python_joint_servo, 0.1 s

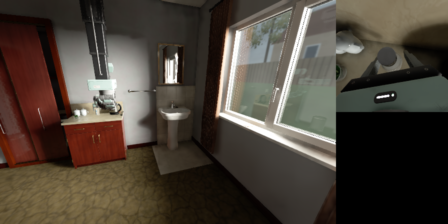R joints 4 22 -21 11 -19 -26 4, 855 325 90, 56 24 -79, 40 -92 0, 78. Torso joints 164. Base. Camera -1353 -260 632, 92 -27 -28, -28 -96 0
arm.servo_j([0.065, 0.392, -0.361, 0.195, -0.340, -0.461, 0.072])
arm.gripper.move(0.078)
torso.move(0.164)
base.move(0.000, 0.000, 0.000)

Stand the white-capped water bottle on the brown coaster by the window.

arm.gripper.move(0.074)
